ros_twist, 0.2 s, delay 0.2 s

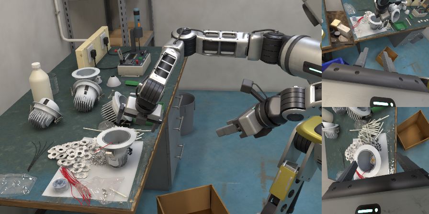R 492 -404 160, -2 -60 -80, -78 51 -36, 110. L 424 -44 283, 20 -80 -57, -97 -25 0, 40. Camera 1018 571 796, -48 -74 -46, -82 57 -6

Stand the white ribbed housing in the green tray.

right_twist: {linear: {x: -0.046, y: 0.053, z: -0.027}, angular: {x: -0.69, y: 0.23, z: 0.86}}
right_gripper: {position: 0.110}
left_twist: {linear: {x: 0.000, y: 0.000, z: 0.000}, angular: {x: 0.00, y: 0.00, z: 0.00}}
left_gripper: {position: 0.040}
